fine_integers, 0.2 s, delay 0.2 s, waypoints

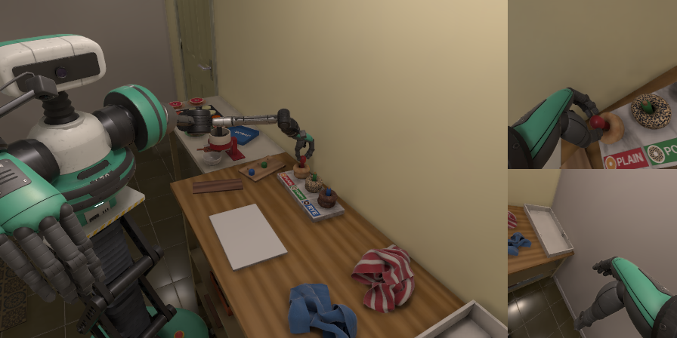R 447 -262 537, 0 0 -100, 100 0 0, 96, tips 15 -12 123, 21 106 124, 4 106 125, -13 107 122, -28 104 102. L 347 751 128, -1 1 -100, -47 -88 -1, 28, tips 15 -24 125, 24 -65 125, 7 -67 125, -10 -42 60, -21 -41 53. Base. Camera 785 -367 841, -44 71 -55, 85 53 0
44744,-26211,53721,22204,22201,35,9600,1493,-1202,12307,2112,10563,12424,394,10632,12533,-1255,10667,12163,-2815,10435,10223,34701,75108,12799,-30355,7606,133,2752,1508,-2384,12469,2410,-6533,12531,658,-6740,12534,-956,-4189,5951,-2094,-4053,5345,0,0,0

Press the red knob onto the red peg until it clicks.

44711,-26238,53720,22211,22225,5,9600,1492,-1200,12307,2112,10562,12425,393,10631,12533,-1256,10666,12164,-2816,10434,10224,34715,75108,12823,-30254,7674,193,2163,1504,-3086,12469,2408,-6382,12528,659,-6261,12534,-953,-3983,6587,-2096,-3931,5983,3,2,-3
